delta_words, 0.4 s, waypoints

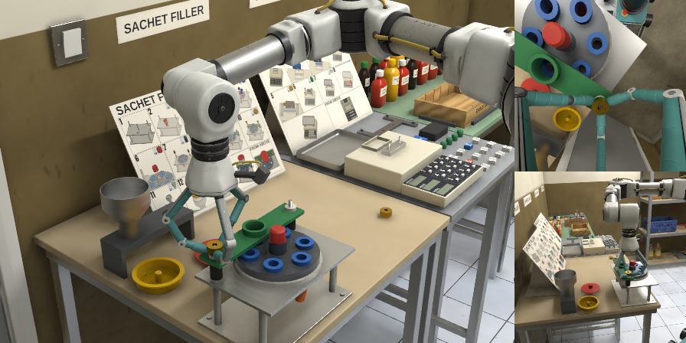R -78 641 951, 0 100 0, -59 0 -81, 22, tips 0 -18 167, 15 10 167, -13 9 167. Base. Camera 776, 0 44 90, 100 1 0

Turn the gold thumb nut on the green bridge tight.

R away 1 ccw 50 open 6t500497500i502501500m497501500
